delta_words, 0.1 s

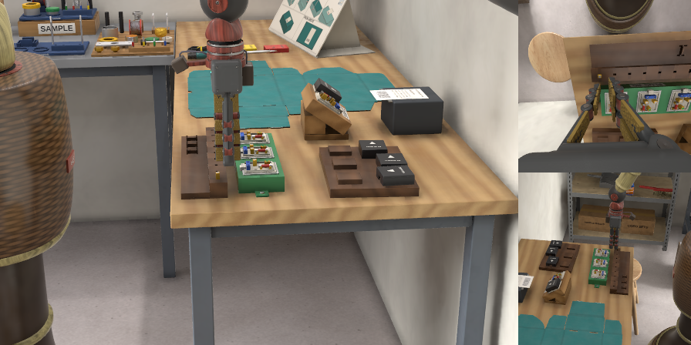R -60 527 1462, 0 100 1, -8 -1 100, 17. Base. Camera 603, 0 36 93, 100 1 0

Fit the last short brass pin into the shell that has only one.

R left 11 down 2 near 10 tipaway 0 B500500500
